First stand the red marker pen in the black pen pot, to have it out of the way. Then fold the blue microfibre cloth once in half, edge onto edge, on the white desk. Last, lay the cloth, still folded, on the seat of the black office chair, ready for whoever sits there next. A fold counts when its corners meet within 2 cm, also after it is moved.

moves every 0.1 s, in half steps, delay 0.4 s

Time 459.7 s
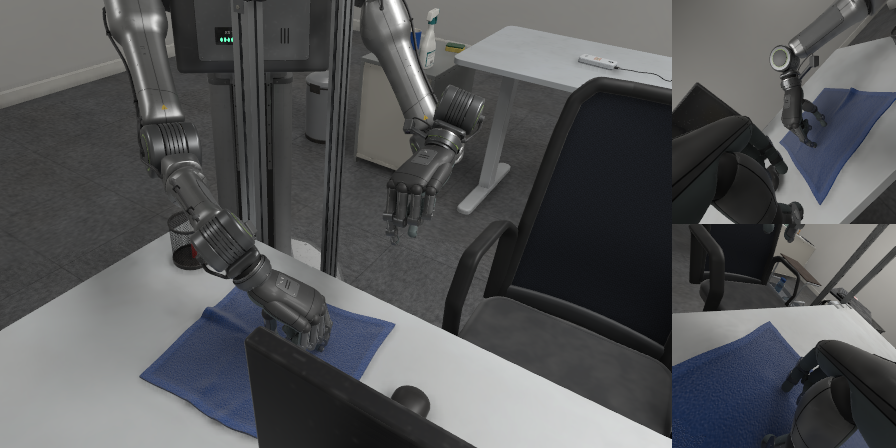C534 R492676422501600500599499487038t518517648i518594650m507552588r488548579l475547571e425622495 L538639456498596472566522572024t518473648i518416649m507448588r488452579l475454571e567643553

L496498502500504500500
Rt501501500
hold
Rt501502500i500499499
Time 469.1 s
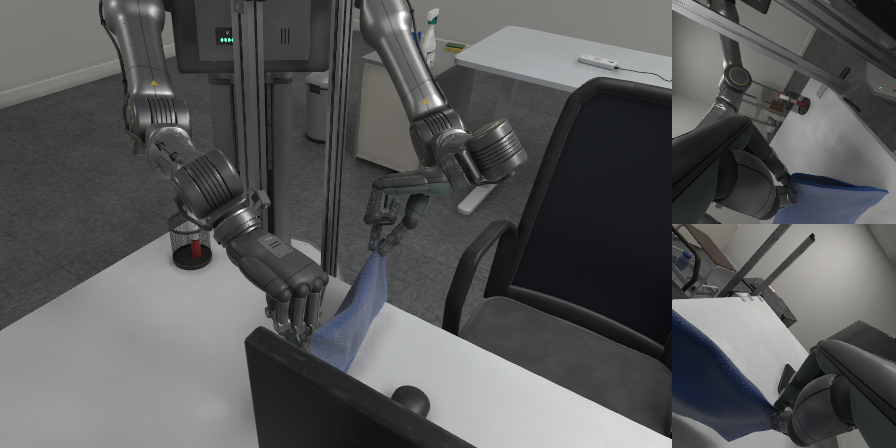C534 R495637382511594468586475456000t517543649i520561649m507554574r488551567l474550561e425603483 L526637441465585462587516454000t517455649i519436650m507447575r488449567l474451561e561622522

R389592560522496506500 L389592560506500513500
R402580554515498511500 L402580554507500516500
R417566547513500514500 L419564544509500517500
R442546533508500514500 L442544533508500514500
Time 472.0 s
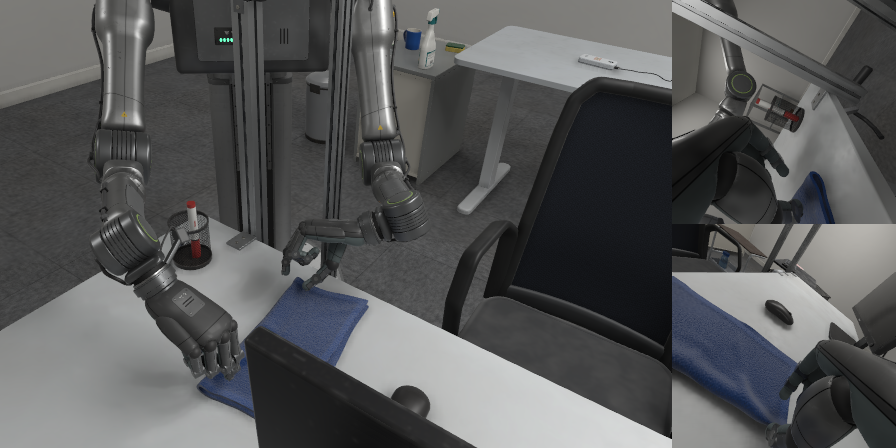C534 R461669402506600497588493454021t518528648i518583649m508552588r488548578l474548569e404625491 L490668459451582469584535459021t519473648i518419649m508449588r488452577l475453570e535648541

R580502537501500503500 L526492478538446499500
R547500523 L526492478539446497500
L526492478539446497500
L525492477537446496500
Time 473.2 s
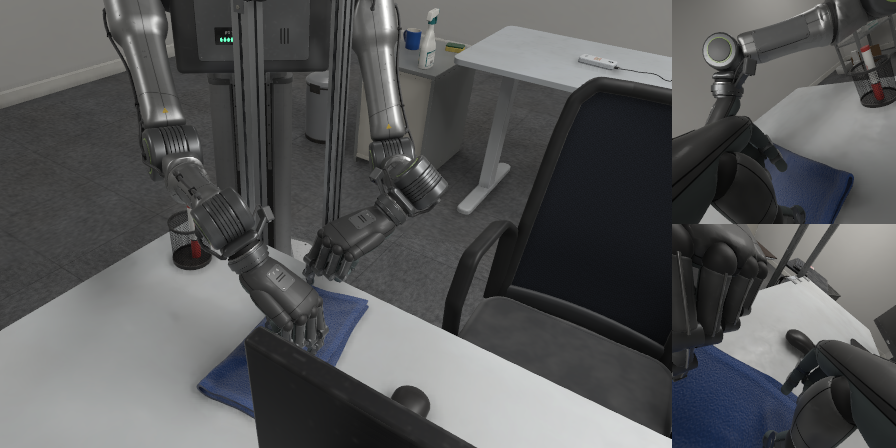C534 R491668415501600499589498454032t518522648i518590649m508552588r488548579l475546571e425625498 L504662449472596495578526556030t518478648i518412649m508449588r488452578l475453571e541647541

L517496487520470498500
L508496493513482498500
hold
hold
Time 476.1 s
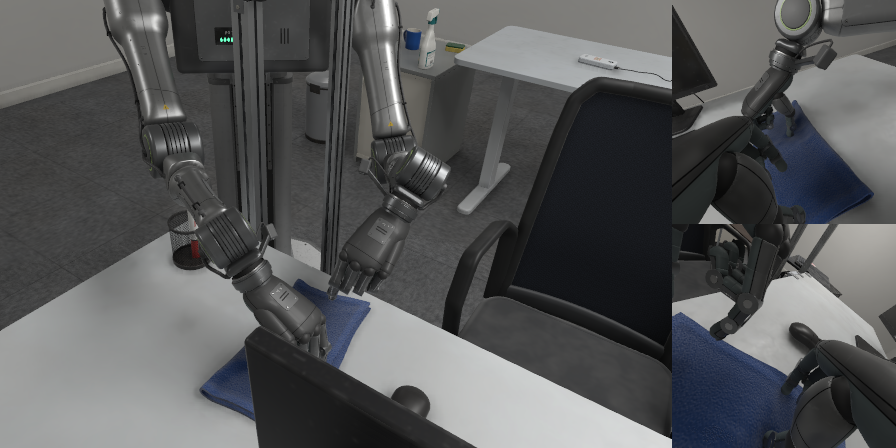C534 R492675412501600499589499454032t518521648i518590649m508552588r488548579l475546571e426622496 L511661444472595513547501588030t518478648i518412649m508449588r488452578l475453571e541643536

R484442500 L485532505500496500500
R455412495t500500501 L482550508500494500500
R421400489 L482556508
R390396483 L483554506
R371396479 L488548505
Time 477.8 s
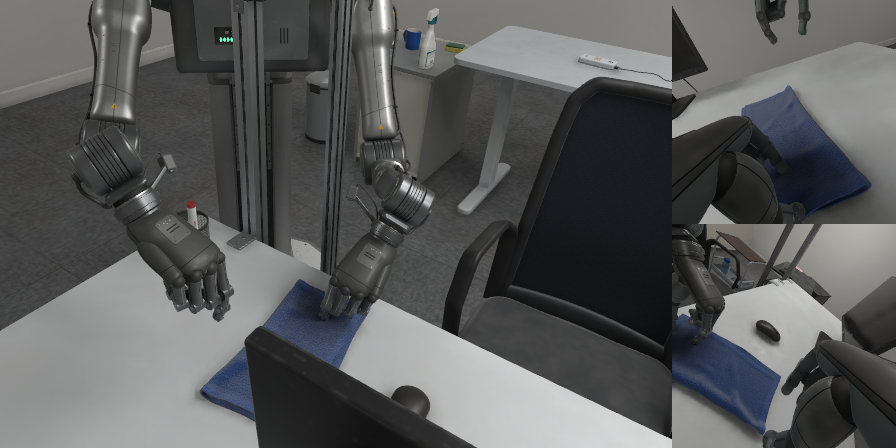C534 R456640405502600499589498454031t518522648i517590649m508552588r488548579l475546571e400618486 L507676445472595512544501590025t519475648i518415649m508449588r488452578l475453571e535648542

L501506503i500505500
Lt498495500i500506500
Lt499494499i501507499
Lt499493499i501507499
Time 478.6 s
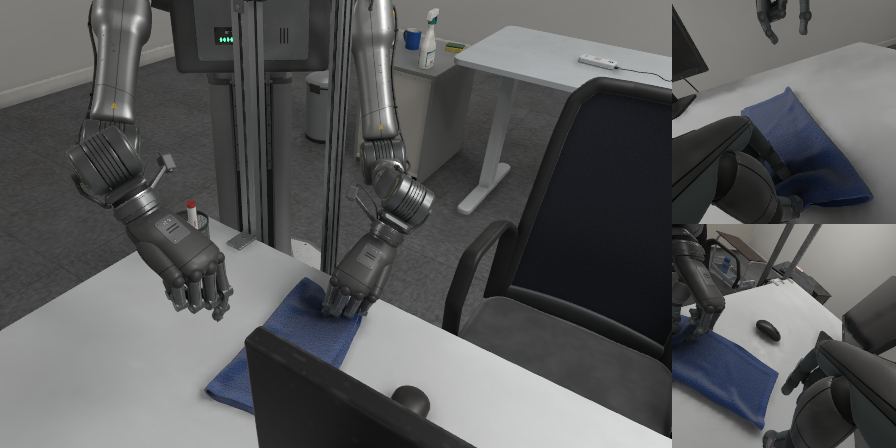C534 R455640405502600499589498454031t518522648i517590649m508552588r488548579l475546571e400618486 L507676445472595512543501590012t519467649i518426650m508449588r488452578l475453571e535648542

Lt498493499
Lt499491497i502511497m500500499
Lt500485495i503518494m500500497r500500497l500500497
L501504503t501480493i504523492m500500496l501500497
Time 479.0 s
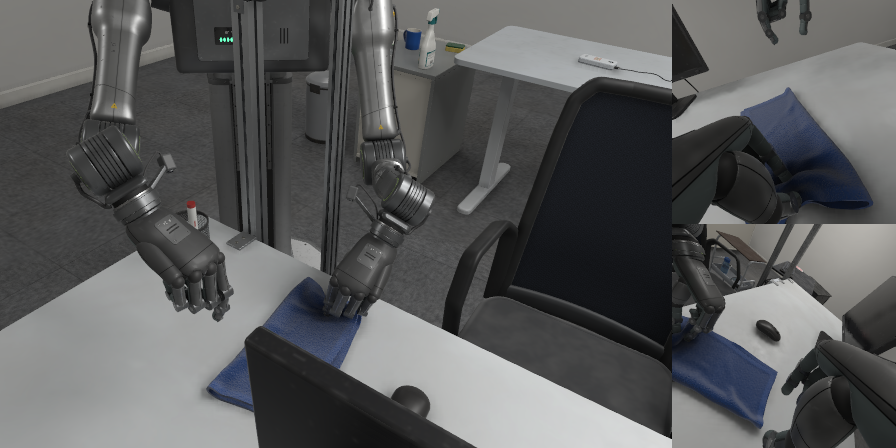C534 R455640405502600499589498454031t518522648i517590649m508552588r488548579l475546571e400618486 L507676445472595512543502590004t520462649i519432650m508449588r488452578l475453571e535648542

L501488503m500500496r500500496l501500497
L501466503m500500496r500500497l501499497
L501438503i503520492m500500496r500500497
L499416502m500500496r500500497l500500497
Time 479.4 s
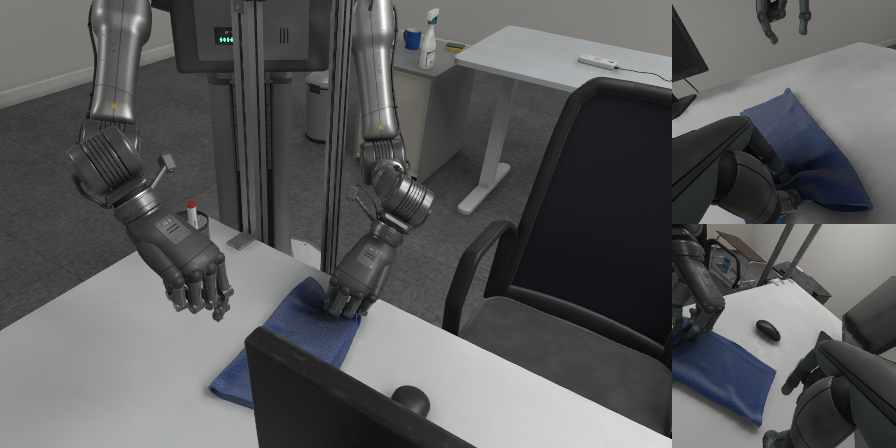C534 R456640405502600499589498454031t518522648i517590649m508552588r488548579l475546571e400618486 L507676445472595512543502590000t519459648i519435650m508449586r488452576l475453569e535648542

L499416502t500479493m500500496r500499497l500500497
L499430502m500500496r500499497
L499456502i501520492r500499497l500499497
L501476503m500499498r499499497
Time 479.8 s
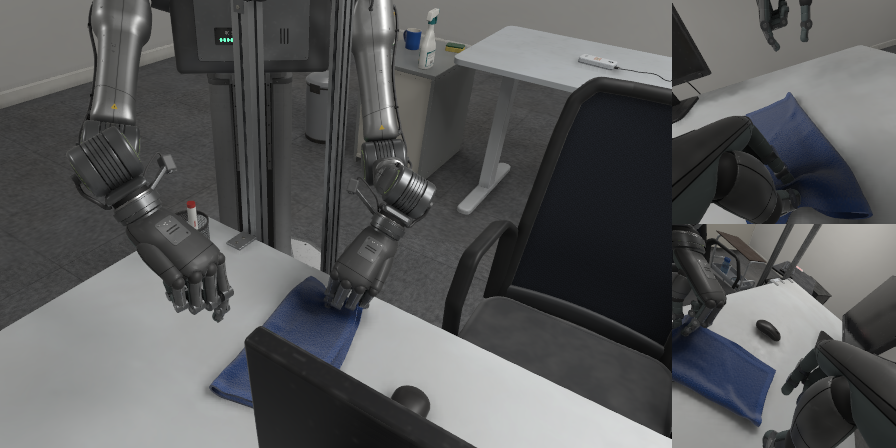C534 R456640405502600499589498454031t518522648i517590649m508552588r488548579l475546571e400618486 L507672445472595512543501590000t520459648i521437650m508448581r488452573l475452566e536648541

hold
Lm500498499r499498499l500499499
Lm500499499r500498499
L499498502i492516493
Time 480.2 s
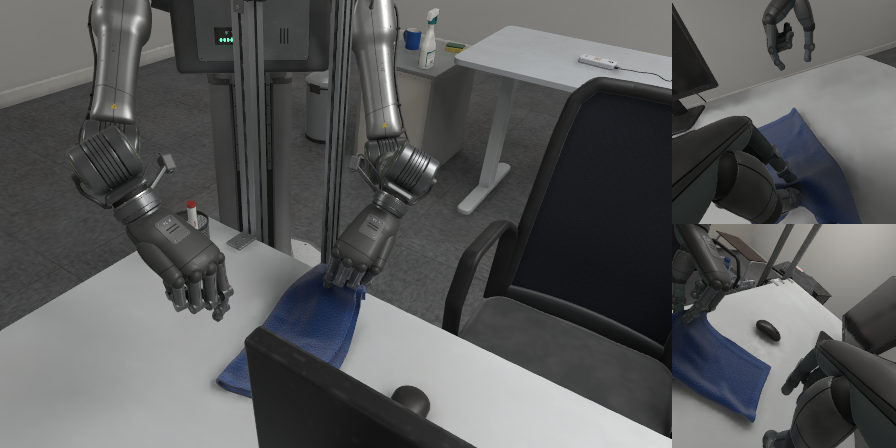C534 R456640405502600499589498454031t518522648i517590649m508552588r488548579l475546571e400618486 L507660445472595512543501590000t521459648i528438650m508448576r489451568l474452562e537645537

hold
Lt505481494i497518492
Li504520492
hold
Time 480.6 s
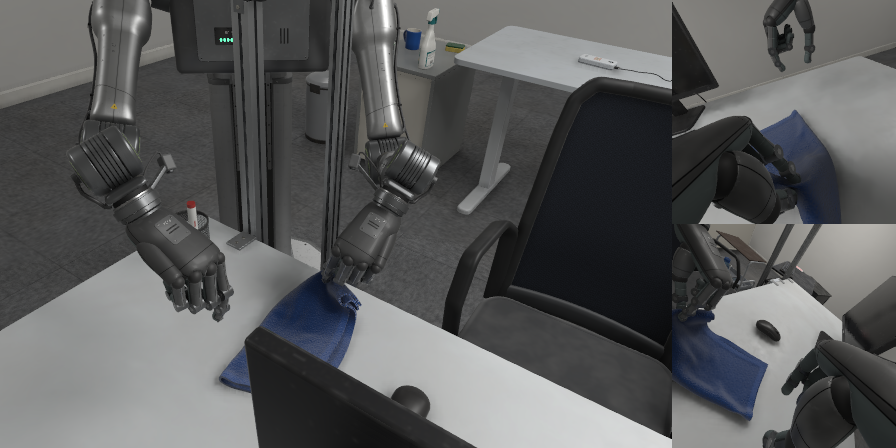C534 R456640405502600499589498454031t518522648i517590649m508552588r488548579l475546571e400618486 L507659445472595512543501590000t516457648i530440649m508447575r488449567l474451561e538645537

hold
hold
Lt510480494
hold
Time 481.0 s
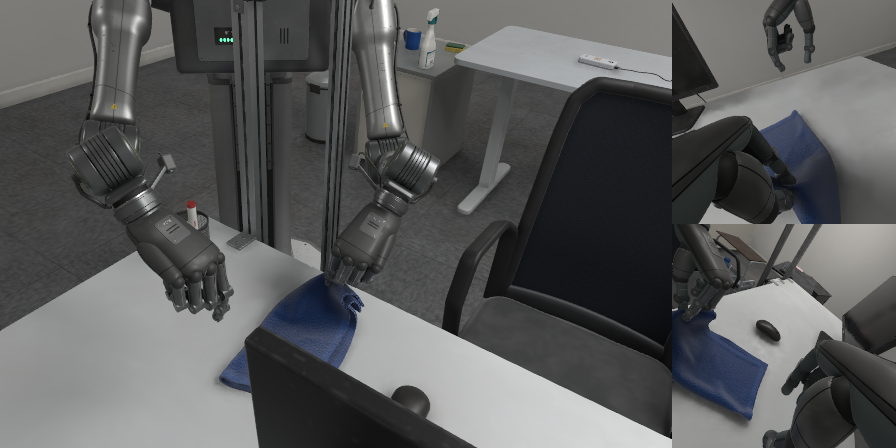C534 R456640405502600499589498454031t518522648i517590649m508552588r488548579l475546571e400618486 L507659445472595512543501590000t511457647i521438650m508447575r488449567l474451560e538645537

hold
hold
Li503521492
hold
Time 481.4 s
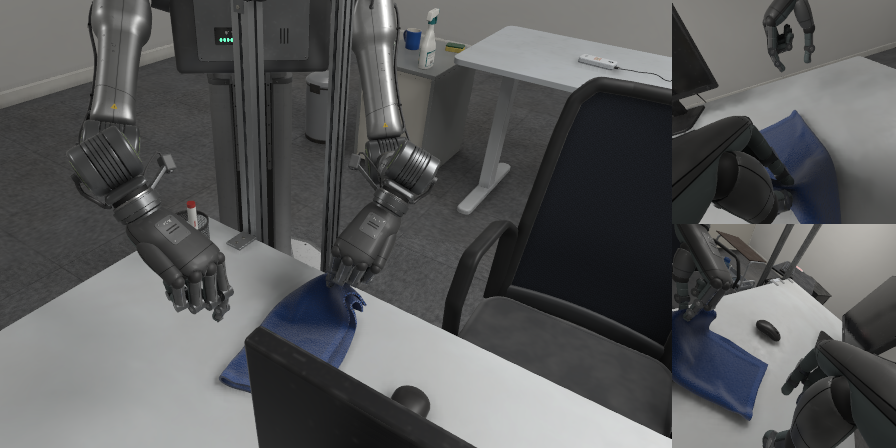C534 R456640405502600499589498454031t518522648i517590649m508552588r488548579l475546571e400618486 L507659445472595512543501590000t510457647i520438650m508447575r488449567l474451560e538645537

L502484504496500502500t509482494i502519492
L507464504490500506500t507481495i499517493
L513436505482500508500t506482495i498516493
L518410508472500512500t506483495
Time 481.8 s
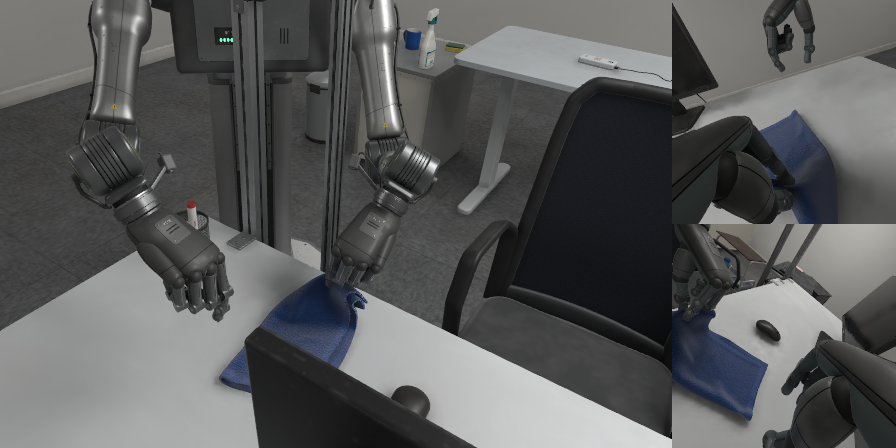C534 R456640405502600499589498454031t518522648i517590649m508552588r488548579l475546571e400618486 L507659445472595512543501590000t511457647i521438650m508447575r488449567l474451560e538645537

L522384510466500515500t508484496i502517494
L528362512462498517500t507485496
L532346512461494519500i501517494
L535338511464490518500t509486496
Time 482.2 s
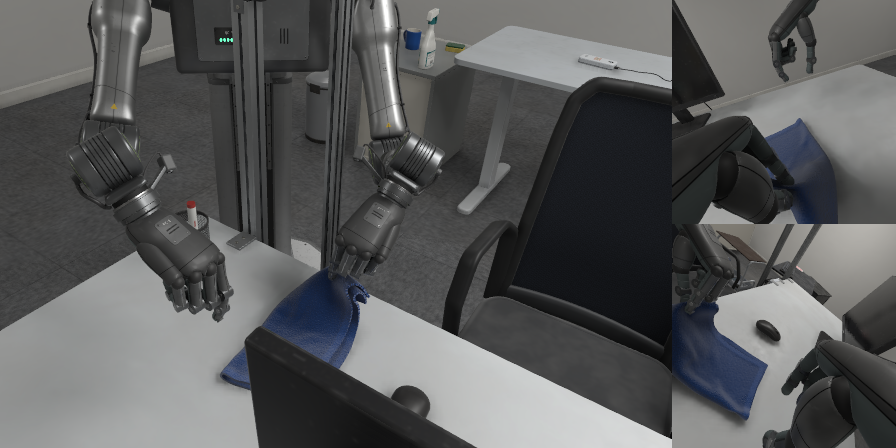C534 R456640405502600499589498454031t518522648i517590649m508552588r488548579l475546571e400618486 L508655445470595508543506590000t510456648i520438650m508447575r488449567l474451560e540645538

L539334513466482515500
L541334512470476513500
L552352514473466507500t508485496
L568384514476454505500
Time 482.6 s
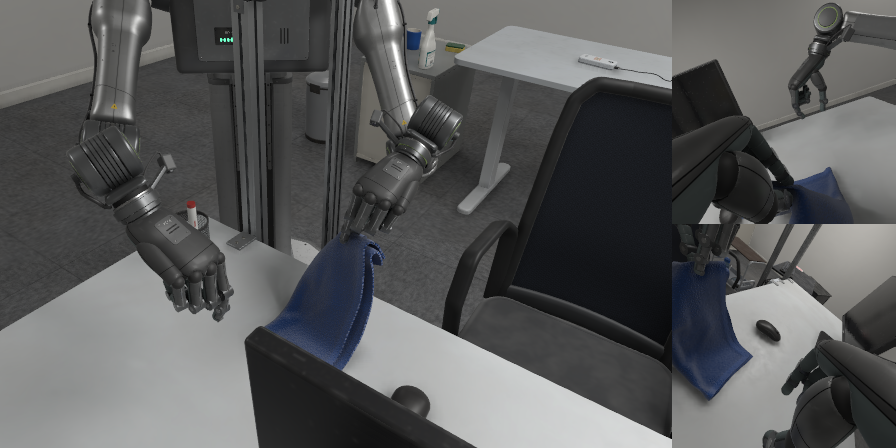C534 R456640405502600499589498454031t518522648i517590649m508552588r488548579l475546571e400618486 L513631446461591486539531587000t510456648i520438650m508447575r488449567l474451560e551643540

L580422514479442500500
L584454514483436497500
L587476513485432494500
L588488512488432493500
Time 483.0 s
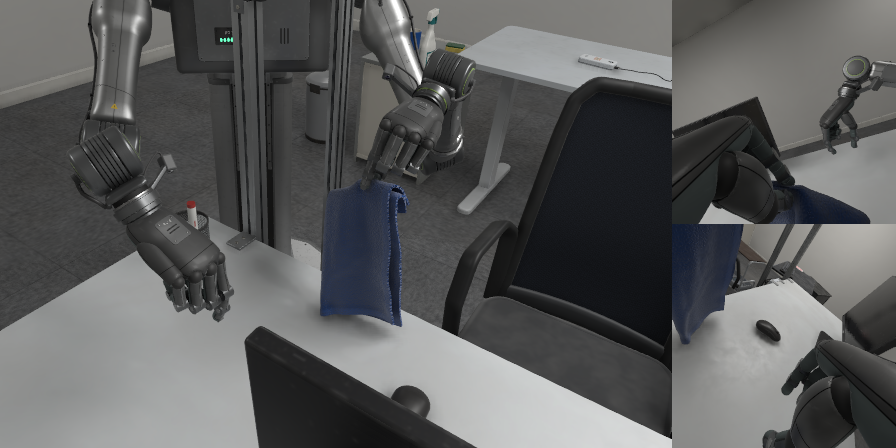C534 R456640405502600499589498454031t518522648i517590649m508552588r488548579l475546571e400618486 L521605447460584465525547585000t511456648i521438650m508447575r488449567l474451560e565637540

L589496510491430492500
L589498510495430493500
L589502510498430492500
L590506508500430493500
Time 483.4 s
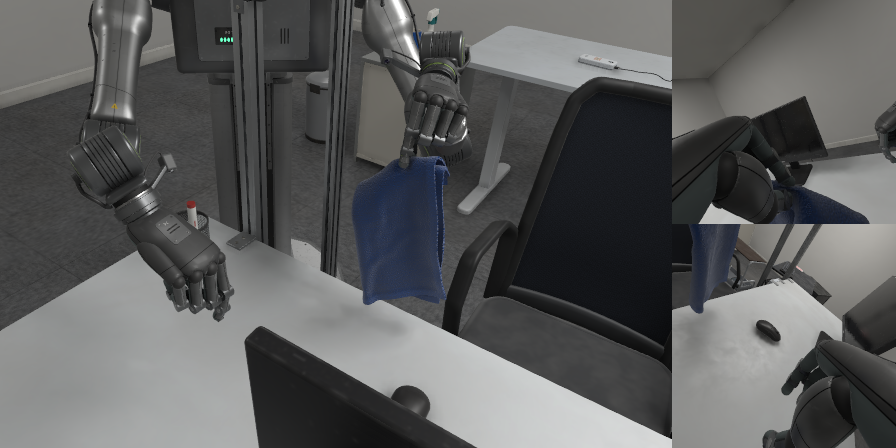C534 R456640405502600499589498454031t518522648i517590649m508552588r488548579l475546571e400618486 L535597448477581446496555584000t510456647i521439650m508447575r488449567l474451560e570636544

L595514507502428492500
L604524507504428493500t510484496
L620536509504432493500
L636548509504436493500
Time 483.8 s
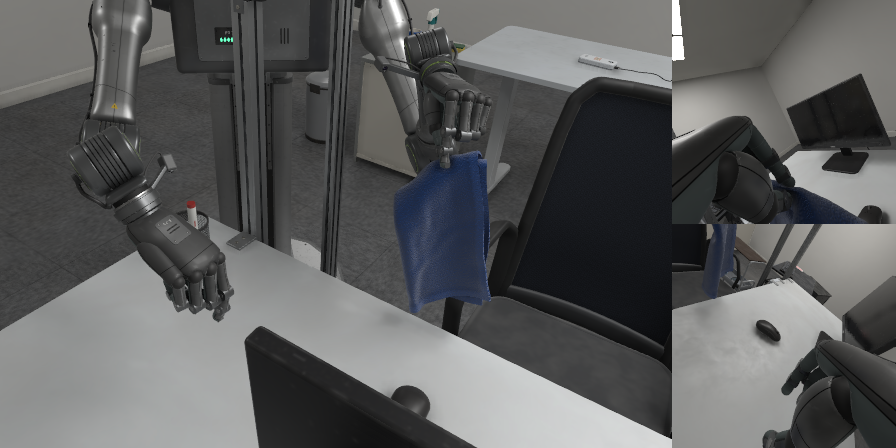C534 R456640405501600499589498454031t518522648i517590649m508552588r488548579l475546571e400618486 L551597449502579439467558575000t509456647i521440649m508447575r488449567l474451560e563640544

L646560511503444495500
L652568509503452495500
L651570511503460495500
L646570511502466497500
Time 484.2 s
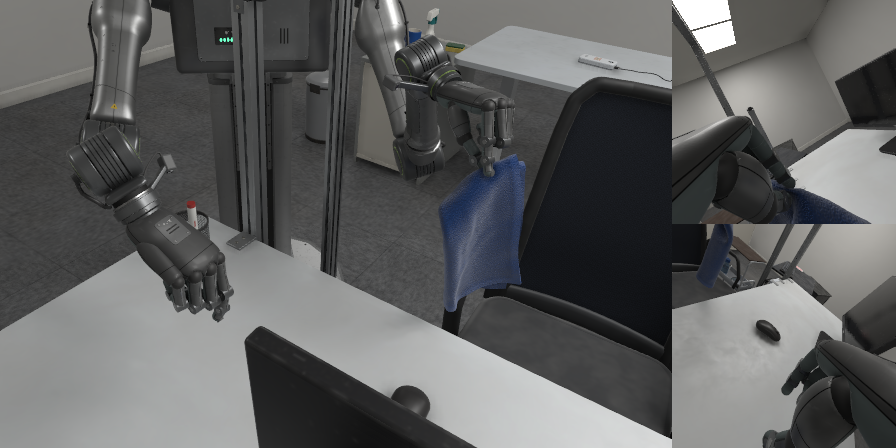C534 R456640405502600499589498454031t518522648i517590649m508552588r488548579l475546571e400618486 L567601449524580445446558561000t508457647i521441649m508447575r488449567l474451560e556643543

L631562509502470497500
L615554509502474497500
L593544507502480497500
L570534506501484498500
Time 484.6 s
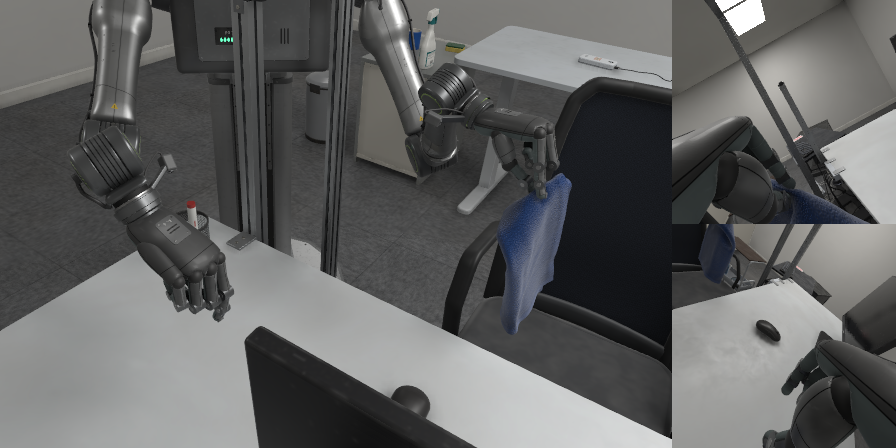C534 R456640405501600499589498454031t518522648i517590649m508552588r488548579l475546571e400618486 L595613451540580456431558543000t507457647i521442649m508447575r488449567l474451560e564643549

L545522505
hold
hold
L501498503
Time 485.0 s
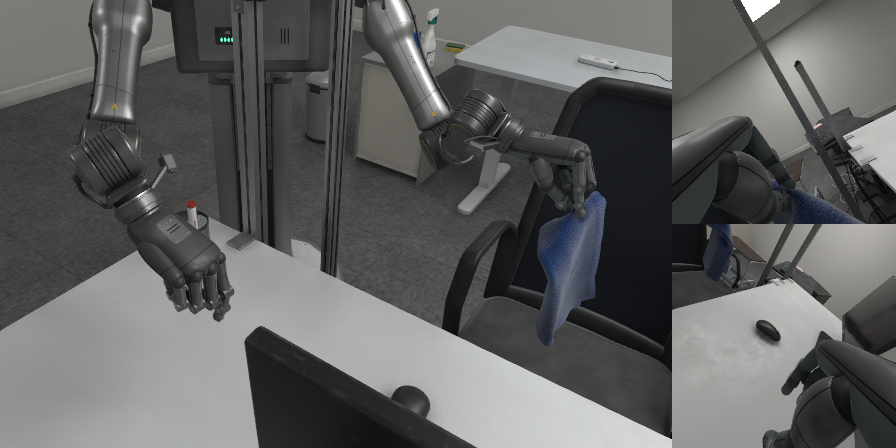C534 R456640405501600499589498454031t518522648i517590649m508552588r488548579l475546571e400618486 L613622452547580463427559535000t507457647i522442649m508447575r488449567l474451560e573641555

hold
hold
hold
hold
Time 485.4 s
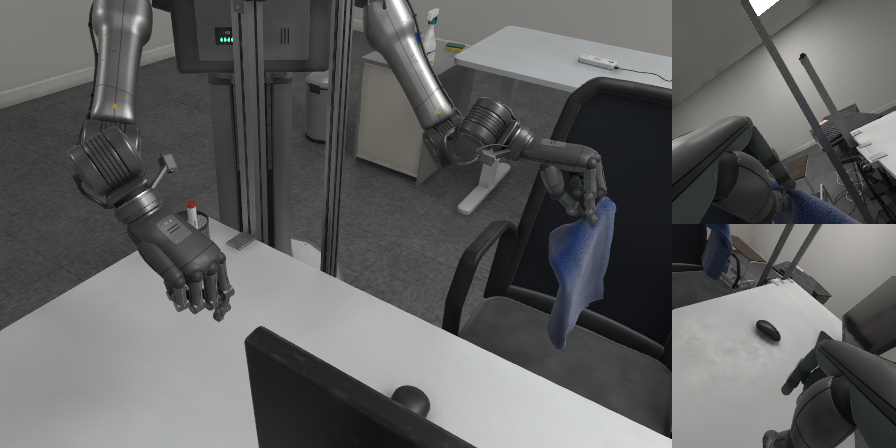C534 R456640405501600499589498454031t518522648i517590649m508552588r488548579l475546571e400618486 L618624453548580464426559532000t507457647i522442649m508447575r488449567l474451560e576640556

L496496502
L495494501
hold
hold
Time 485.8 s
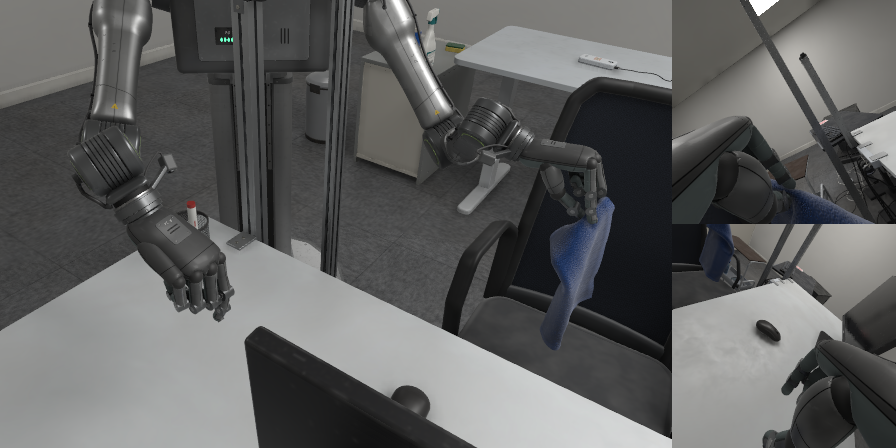C534 R456640405501600499589498454031t518522648i517590649m508552588r488548579l475546571e400618486 L618624453548580464426559532000t507457647i522442649m508447575r488449567l474451560e576640556

hold
hold
hold
hold
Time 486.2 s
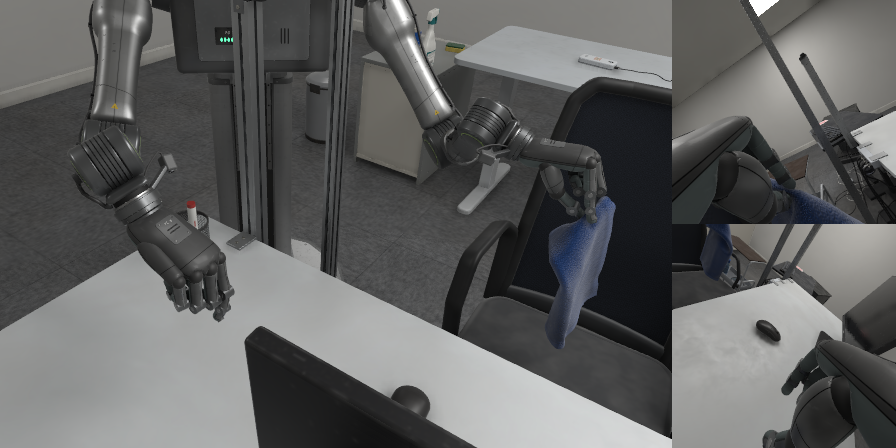C534 R456640405501600499589498454031t518522648i517590649m508552588r488548579l475546571e400618486 L618624453548580464426559532000t507457647i522442649m508447575r488449567l474451560e575640556

hold
hold
hold
hold
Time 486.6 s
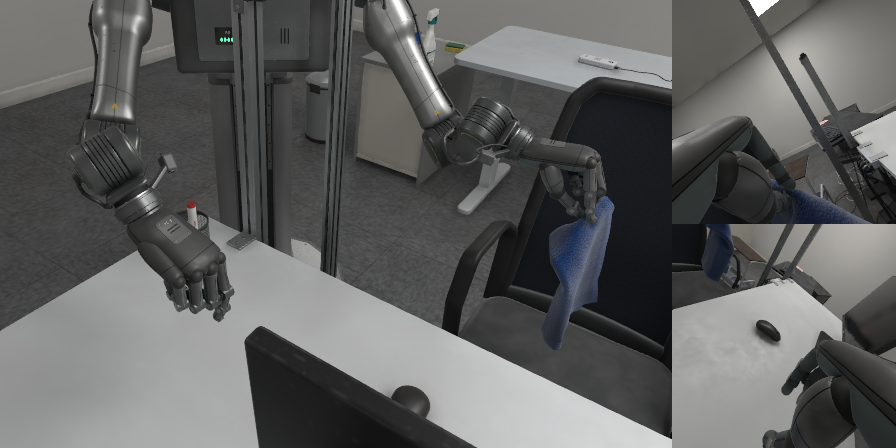C534 R456640405501600499589498454031t518522648i517590649m508552588r488548579l475546571e400618486 L618624453548580464426559532000t507457647i522442649m508447575r488449567l474451560e575640556

hold
hold
hold
hold
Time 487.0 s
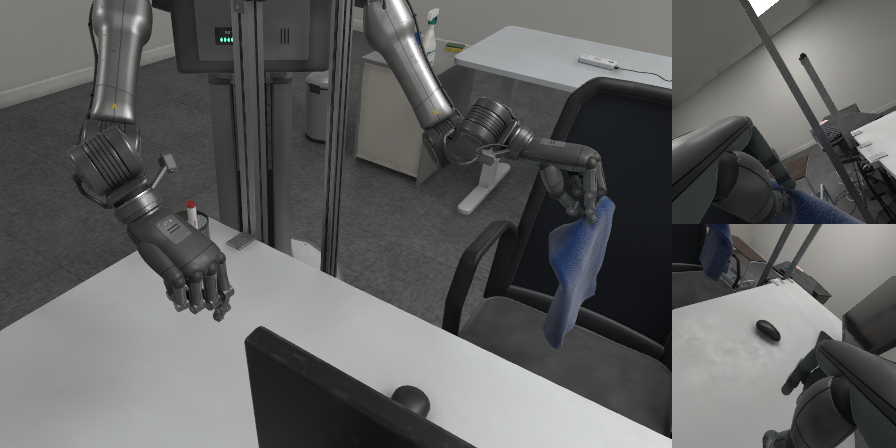C534 R456640405501600499589498454031t518522648i517590649m508552588r488548579l475546571e400618486 L618624453548580464426559532000t507457647i522442649m508447575r488449567l474451560e575640556

hold
hold
hold
hold
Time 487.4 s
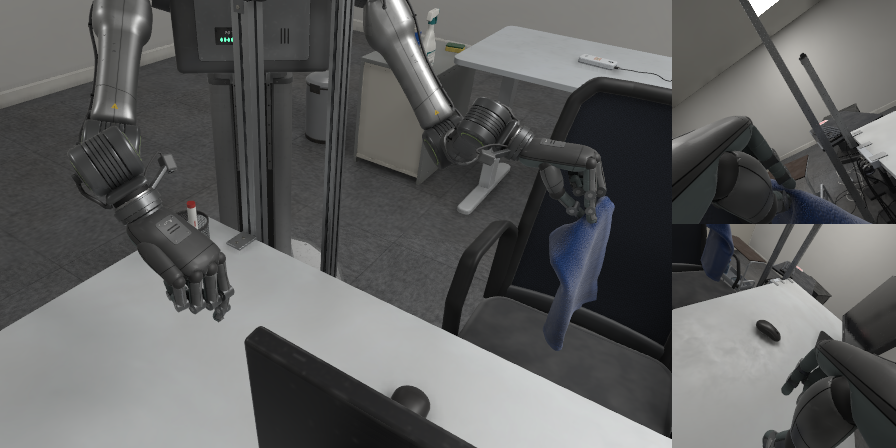C534 R456640405501600499589498454031t518522648i517590649m508552588r488548579l475546571e400618486 L618624453548580464426559532000t507457647i522442649m508447575r488449567l474451560e575640556

hold
hold
hold
hold
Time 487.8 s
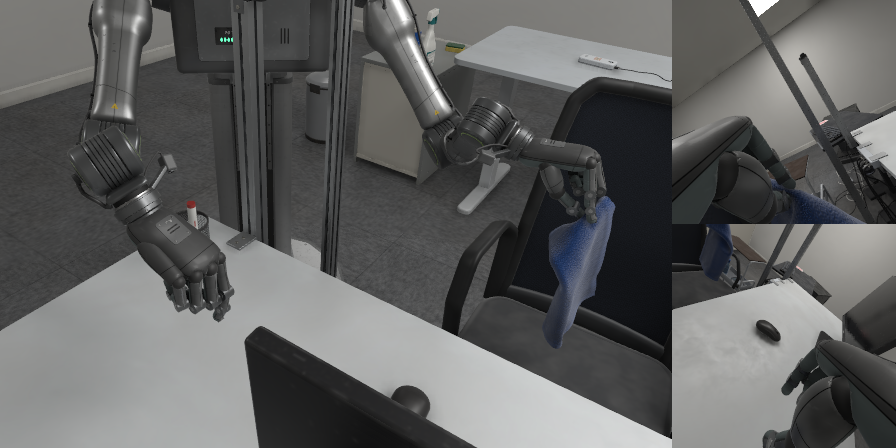C534 R456640405501600499589498454031t518522648i517590649m508552588r488548579l475546571e400618486 L618624453548580464426559532000t507457647i522442649m508447575r488449567l474451560e575640556

hold
hold
hold
hold
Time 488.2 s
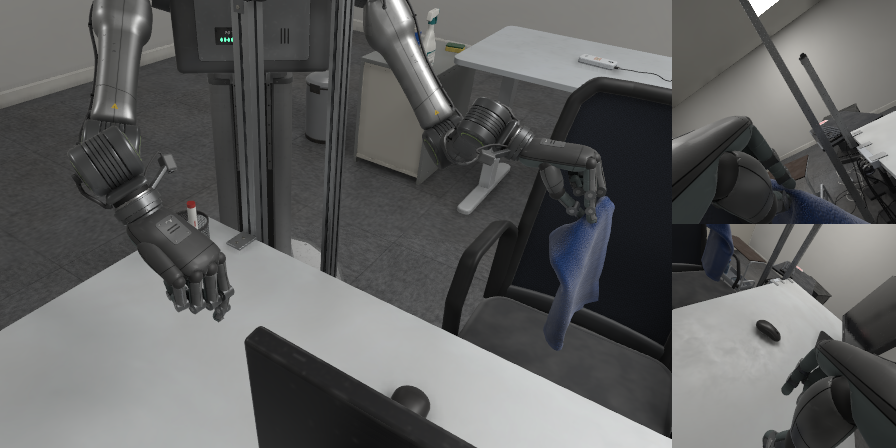C534 R456640405501600499589498454031t518522648i517590649m508552588r488548579l475546571e400618486 L618624453548580464426559532000t507457647i522442649m508447575r488449567l474451560e575640556

hold
hold
hold
hold
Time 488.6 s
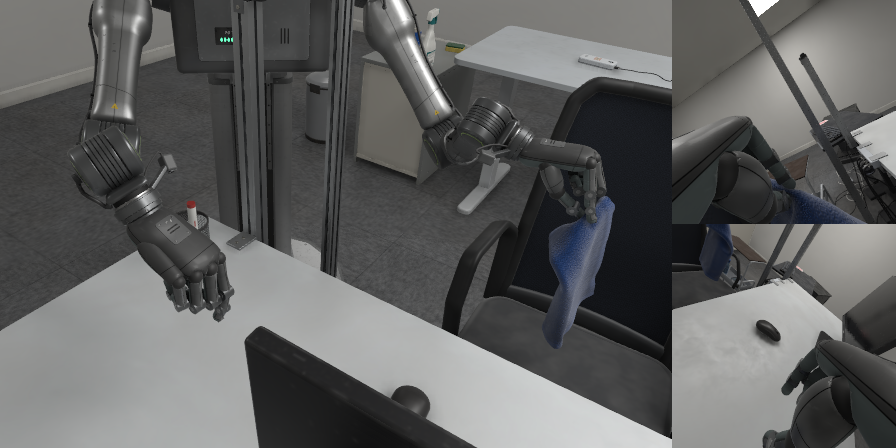C534 R456640405501600499589498454031t518522648i517590649m508552588r488548579l475546571e400618486 L618624453548580464426559532000t507457647i522442649m508447575r488449567l474451560e575640556

hold
hold
hold
hold
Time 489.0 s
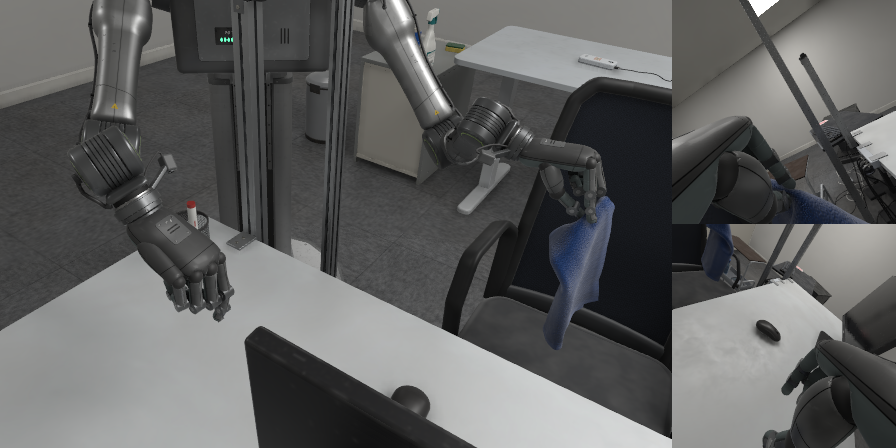C534 R456640405501600499589498454031t518522648i517590649m508552588r488548579l475546571e400618486 L618624453548580464426559532000t507457647i522442649m508447575r488449567l474451560e575640556

hold
hold
L540522475
L578548448
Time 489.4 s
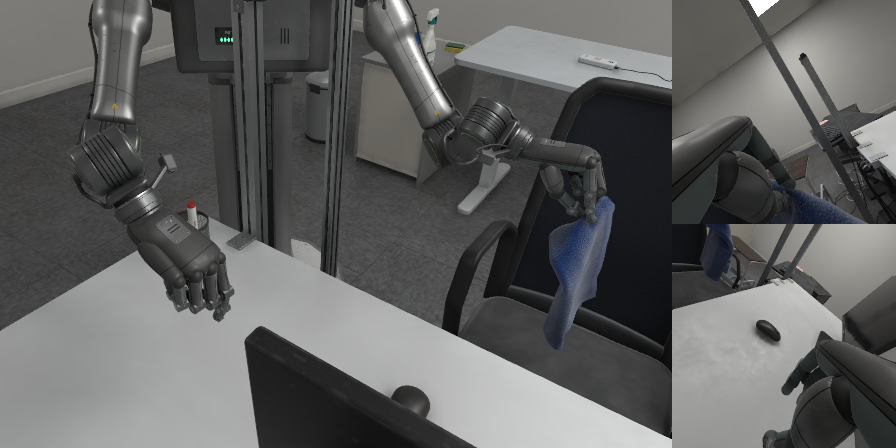C534 R456640405501600499589498454031t518522648i517590649m508552588r488548579l475546571e400618486 L618624453548580464426559532000t507457647i522442649m508447575r488449567l474451560e575640556

L606578432
L610594430
L606590432
L602574436498500499500
L595558439
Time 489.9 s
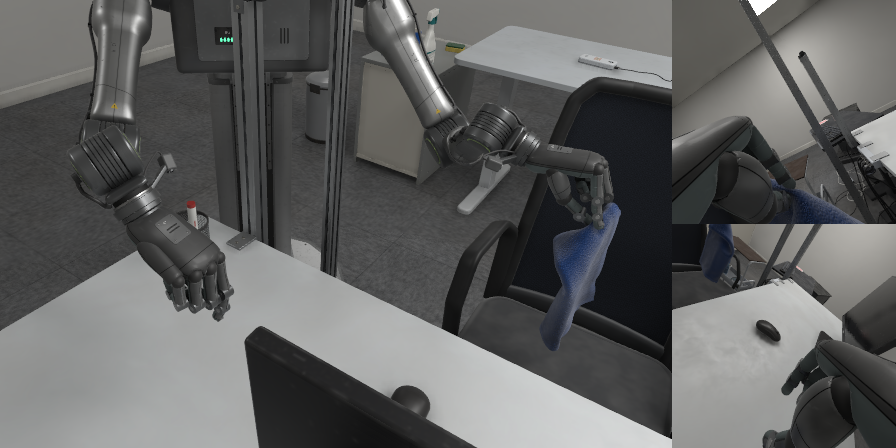C534 R456640405501600499589498454031t518522648i517590649m508552588r488548579l475546571e400618486 L623627449548580465426559532000t507457647i522442649m508447575r488449567l474451560e577638555

L585552445
L575552451
L555564465
L533580480
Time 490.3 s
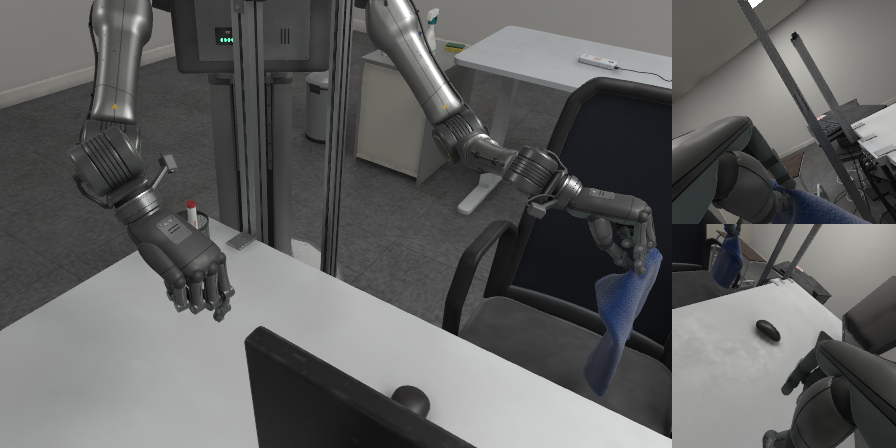C534 R456640405501600499589498454031t518522648i517590649m508552588r488548579l475546571e400618486 L641642437548581465425558532000t507457647i522442649m508447575r488449567l474451560e580633549

L494608506
L452632530
L412646556
L385644575
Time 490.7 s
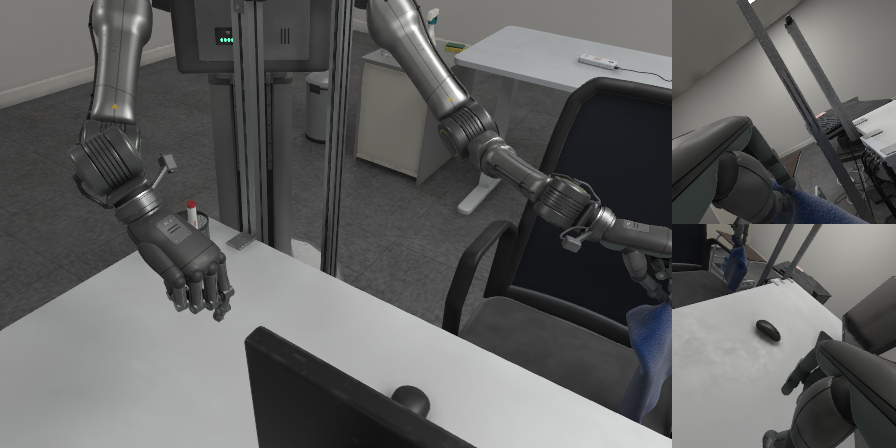C534 R456640405501600499589498454031t518522648i517590649m508552588r488548579l475546571e400618486 L654651429548580465426558532000t507457647i522442649m508447575r488449567l474451560e580624539

L373628584507498508500
L368612588518496524500
L369596586527494537500
L368588585534494545500
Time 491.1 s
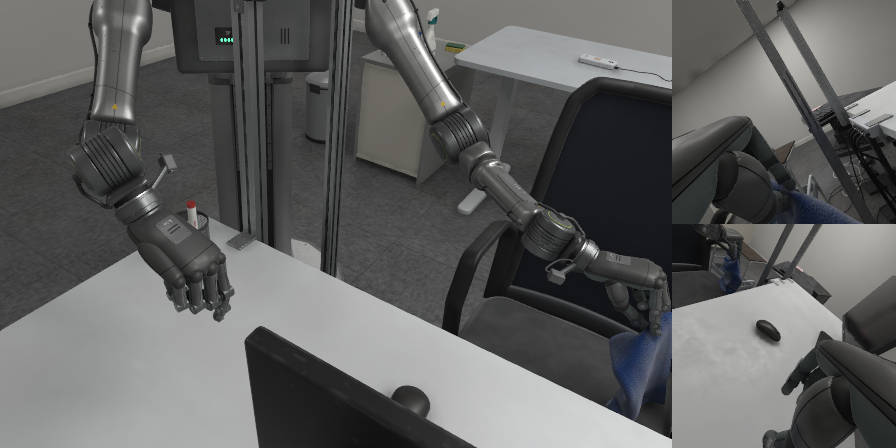C534 R456640405501600499589498454031t518522648i517590649m508552588r488548579l475546571e400618486 L652669430548580465426558532000t507457647i522442649m508447575r488449567l474451560e574630539

L369580583536496549500
L372568581538496550500
L387564571536498549500
L407564557530498548500
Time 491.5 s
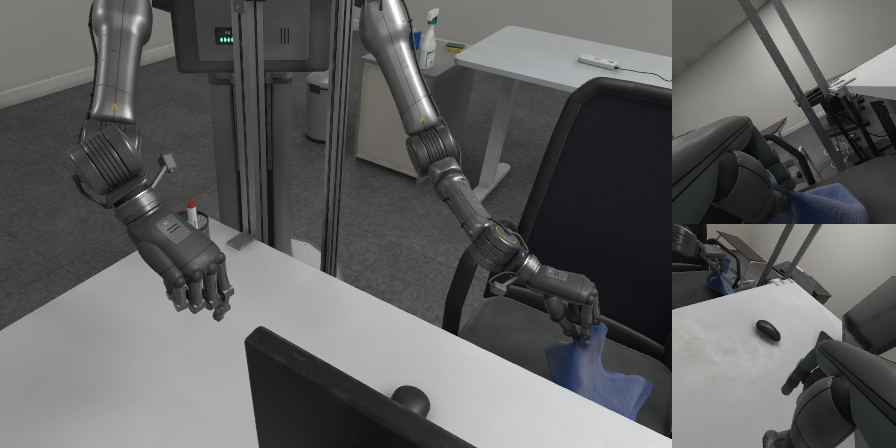C534 R456640405501600499589498454031t518522648i517590649m508552588r488548579l475546571e400618486 L629692445541587472420549534000t507457648i522443648m508447575r488449567l474451560e564645553

L443568534525500545500
L486570508520500542500
L515560490515502534500
L519538488510500522500
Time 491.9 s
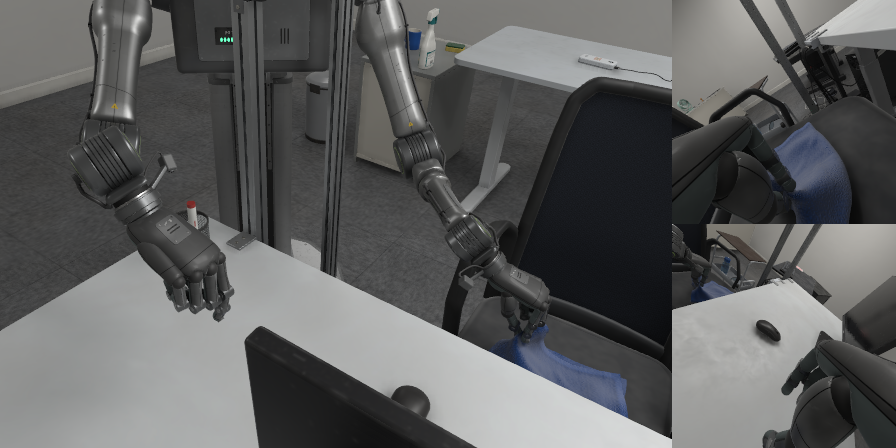C534 R456640405501600499589498454031t518522648i517590649m508552588r488548579l475546571e400618486 L608705459517598491410519538000t507458648i522443648m508447575r488449567l474451560e558652560

hold
hold
hold
hold
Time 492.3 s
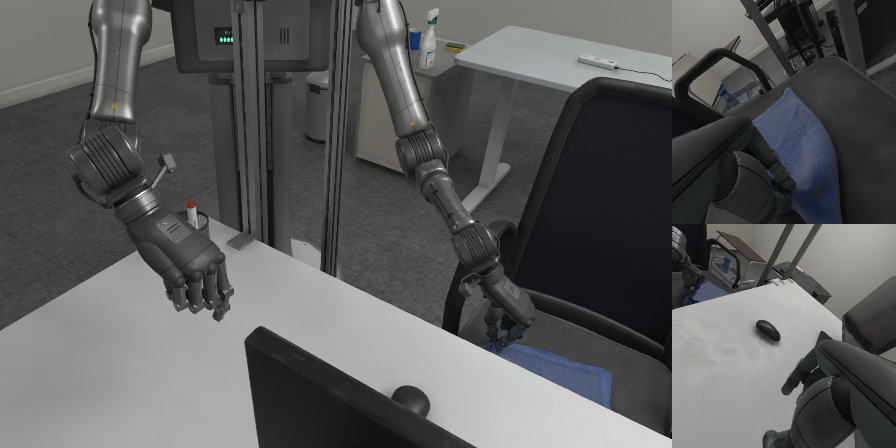C534 R456640405501600499589498454031t518522648i517590649m508552588r488548579l475546571e400618486 L601718463494600503408493539000t507459648i522444648m508447575r488449567l474451560e560649556

hold
L501494503500488500500
L500490504500476500500
L499486506500462500500
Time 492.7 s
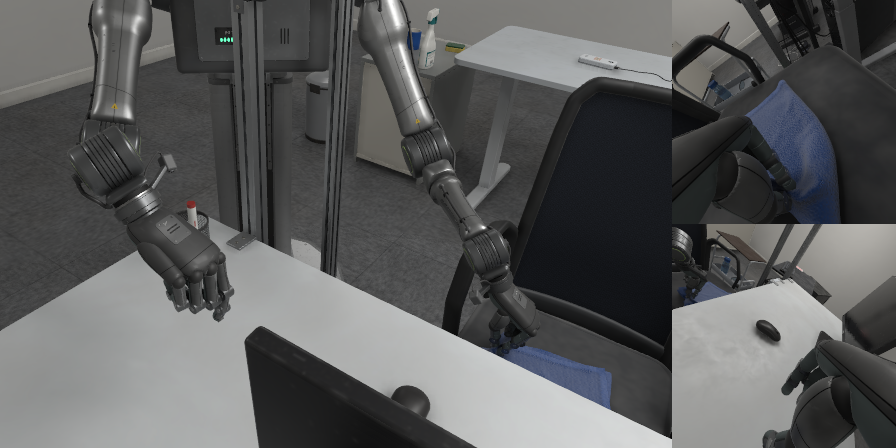C534 R456640405501600499589498454031t518522648i517590649m508552588r488548579l475546571e400618486 L603720462489599505409488539000t507459648i522444648m508447575r488449567l474451560e562646553

L499484506500454500500
L499484506500450500500
L499484506500450500500
L498488508500450500500i501510496
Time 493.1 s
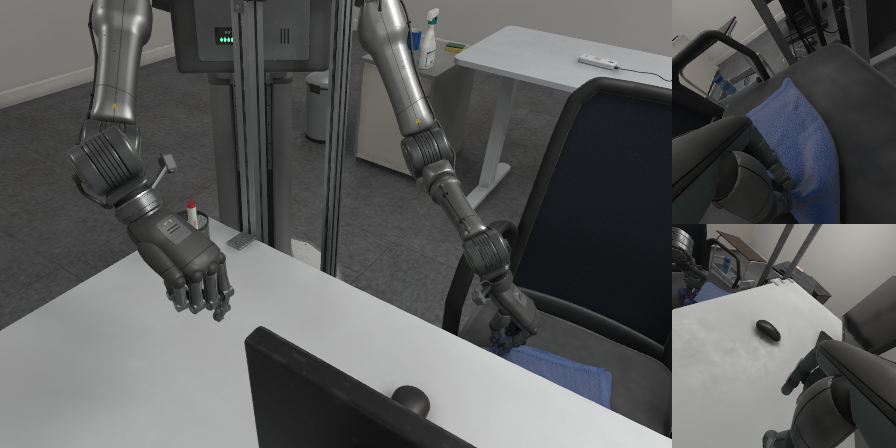C534 R456640405501600499589498454031t518522648i517590649m508552588r488548579l475546571e400618486 L603719463489599505407488534000t507459648i522444648m508447575r488449567l474451560e562646552

L499492506501450498500
L498496508503448499500
L498496508501452498500
L497494505500466500500
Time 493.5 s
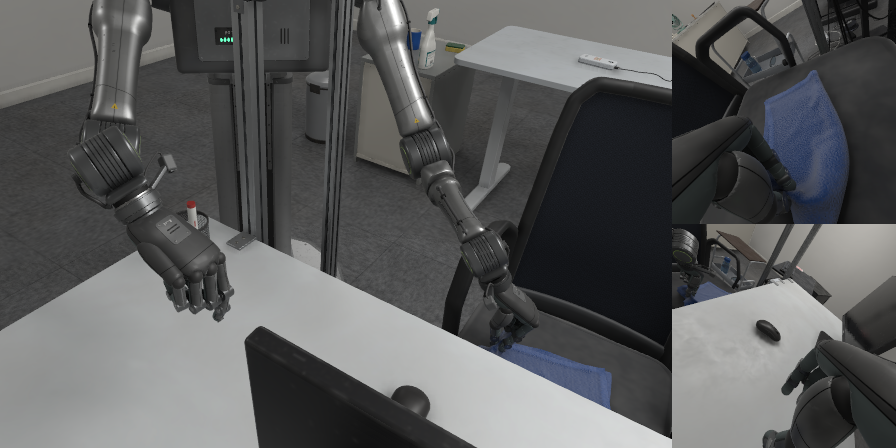C534 R456640405501600499589498454031t518522648i517590649m508552588r488548579l475546571e400618486 L603717463487599500401487504000t507458648i522445648m508447575r488449567l474451560e560644548

L497496505500480500500
L498496503t513482496
hold
hold
